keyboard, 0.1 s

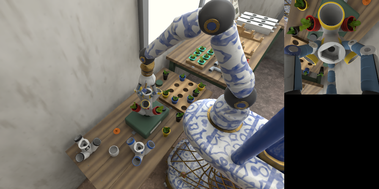R 8 695 595, -1 100 -1, -77 0 64, 47, tips 0 -32 146, 26 16 145, -28 16 146. Base. Camera 980, -2 77 64, 100 3 0

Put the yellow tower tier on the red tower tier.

> x15
